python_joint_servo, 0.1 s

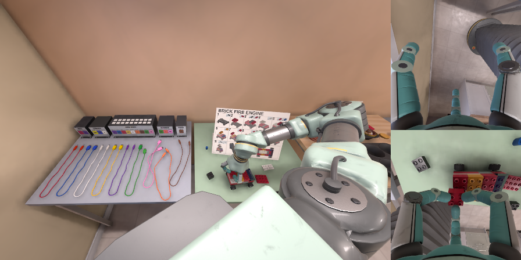R joints 70 80 -111 136 -146 77 5, 257 -361 106, 1 0 -100, -80 -61 -1, 23, tips 0 -19 132, 17 10 133, -16 9 132. L joints 128 86 -94 130 -127 150 -88, 269 408 429, 0 0 -100, 25 -97 0, 142, tips 0 82 147, 71 -41 147, -71 -41 147. Torso joints 467. Base. Head -31 45. Camera 92 -42 725, 60 -36 -71, -51 -86 0
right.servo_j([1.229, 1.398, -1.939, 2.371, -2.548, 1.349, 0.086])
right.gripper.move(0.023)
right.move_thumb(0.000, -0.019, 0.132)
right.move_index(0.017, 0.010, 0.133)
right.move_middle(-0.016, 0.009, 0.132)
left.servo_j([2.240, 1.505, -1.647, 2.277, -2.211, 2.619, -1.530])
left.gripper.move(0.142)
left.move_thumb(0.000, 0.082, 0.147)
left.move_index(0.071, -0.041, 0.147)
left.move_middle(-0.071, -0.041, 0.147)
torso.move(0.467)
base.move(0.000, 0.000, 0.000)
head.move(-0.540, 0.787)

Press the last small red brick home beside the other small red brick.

right.servo_j([1.224, 1.395, -1.939, 2.364, -2.538, 1.342, 0.084])
right.gripper.move(0.008)
right.move_thumb(0.000, -0.018, 0.131)
right.move_index(0.015, 0.009, 0.132)
right.move_middle(-0.014, 0.008, 0.130)
left.servo_j([2.241, 1.505, -1.646, 2.278, -2.211, 2.620, -1.530])
